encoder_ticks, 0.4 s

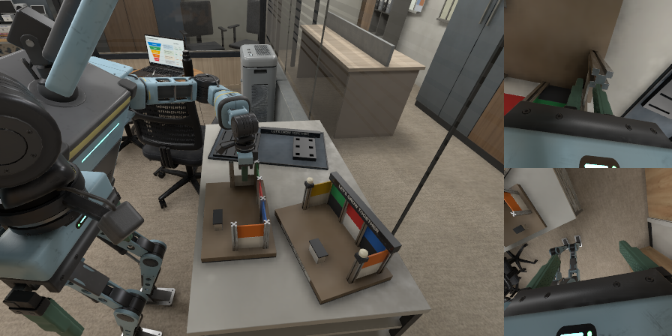R joints 159 67 -94 111 -60 115 -130, 378 -353 394, 0 1 -100, 0 -100 -1, 110. L joints 103 45 -83 106 80 -90 -110, 492 213 75, -1 0 -100, -18 98 0, 20. Torso joints 399. Base. Camera 577 -501 699, -6 77 -63, 100 9 1
3861,2808,982,3307,1364,3361,573,110,3225,2558,1098,3249,2960,1029,802,20,399,0,0,2048

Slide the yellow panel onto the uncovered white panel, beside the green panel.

3861,2808,982,3307,1364,3361,573,110,3242,2569,1112,3259,2980,1008,809,20,399,0,0,2048
